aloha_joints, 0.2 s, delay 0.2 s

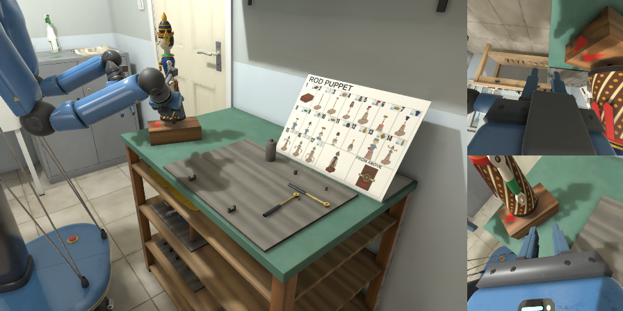R joints 10 10 102 44 -91 121, 567 -140 154, 38 64 -67, 86 -52 -1, 29. L joints -11 -4 118 39 -95 121, 412 8 130, 11 -66 -75, 99 16 0, 29. Torso joints 673. Base. Camera 388 -1183 520, 31 83 -45, 94 -35 0
[-0.200, -0.074, 2.062, 0.675, -1.659, 2.104, 0.31, 0.167, 0.181, 1.783, 0.764, -1.584, 2.118, 0.31, 0.673, 0.000, 0.000, 0.000]

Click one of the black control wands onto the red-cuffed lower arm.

[-0.204, -0.072, 2.059, 0.673, -1.658, 2.106, 0.31, 0.170, 0.184, 1.778, 0.767, -1.585, 2.114, 0.31, 0.673, 0.023, -0.060, -0.002]
